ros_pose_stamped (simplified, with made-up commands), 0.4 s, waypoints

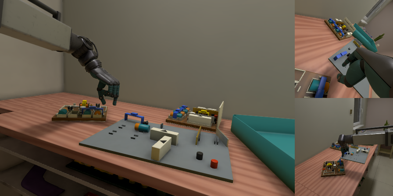R 706 -269 86, 0 1 -100, -4 -100 -1, 11, tips 15 26 122, 15 69 123, 6 36 87, -9 32 79, -18 32 70. Base. Camera -6 -466 244, 98 7 -18, 8 -99 6
pose: {position: {x: 0.7057, y: -0.2688, z: 0.0862}, orientation: {x: -1.000, y: 0.022, z: 0.001, w: 0.003}}
gripper: {position: 0.0114}
thumb: {thumb_x: 0.0150, thumb_y: 0.0259, thumb_z: 0.1220}
index: {index_x: 0.0152, index_y: 0.0686, index_z: 0.1229}
middle: {middle_x: 0.0059, middle_y: 0.0360, middle_z: 0.0866}
ring: {ring_x: -0.0086, ring_y: 0.0317, ring_z: 0.0786}
little: {little_x: -0.0178, little_y: 0.0322, little_z: 0.0700}
base: {forward: 0.0000, left: 0.0000, turn_left: 0.000}

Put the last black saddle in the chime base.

pose: {position: {x: 0.6608, y: -0.4094, z: 0.0712}, orientation: {x: -0.992, y: 0.124, z: 0.003, w: -0.003}}
gripper: {position: 0.0111}
thumb: {thumb_x: 0.0148, thumb_y: 0.0260, thumb_z: 0.1214}
index: {index_x: 0.0151, index_y: 0.0685, index_z: 0.1229}
middle: {middle_x: 0.0060, middle_y: 0.0365, middle_z: 0.0871}
ring: {ring_x: -0.0084, ring_y: 0.0311, ring_z: 0.0772}
little: {little_x: -0.0175, little_y: 0.0324, little_z: 0.0702}
base: {forward: 0.0000, left: -0.0001, turn_left: 0.000}
